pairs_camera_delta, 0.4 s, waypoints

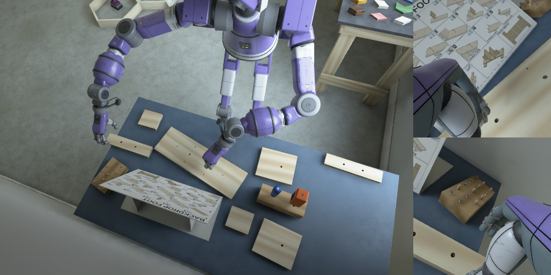R -450 -12 1263, 15 43 89, -36 86 -36, 68, tips 15 5 124, 21 88 126, 4 89 125, -12 89 122. L 13 116 1196, -7 54 84, 73 -55 42, 0, tips 21 -44 80, 17 -48 125, 6 -44 75, -10 -40 66. Base. Camera 1194, -8 -41 -91

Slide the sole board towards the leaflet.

R: position x=+0 y=+0 z=+0 grip=+1 thumb thumb_x=+0 thumb_y=+0 thumb_z=+0 index index_x=+0 index_y=+1 index_z=+0 middle middle_x=+0 middle_y=+0 middle_z=+0 ring ring_x=+0 ring_y=+0 ring_z=+0 | L: position x=+1 y=+4 z=+9 thumb thumb_x=+0 thumb_y=+0 thumb_z=+0 index index_x=+0 index_y=+0 index_z=+0 middle middle_x=+0 middle_y=+0 middle_z=+0 ring ring_x=+0 ring_y=+0 ring_z=+0 | base forward=+0 left=+0 turn_left=+0.0
